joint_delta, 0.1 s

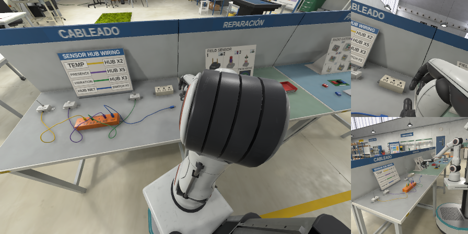R joints 51 -8 137 -74 -43 93, 510 -255 146, 48 15 -87, 83 -41 38, 12, tips 25 43 154, 25 90 157, 9 62 105, -14 57 94, -30 56 84. Torso joints 447. Base. Camera 4 114 658, 53 -35 -77, -55 -84 0

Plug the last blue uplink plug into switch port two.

R449483539680572309501t500500500i500500500m500500500r500500500l500500500 B500500500
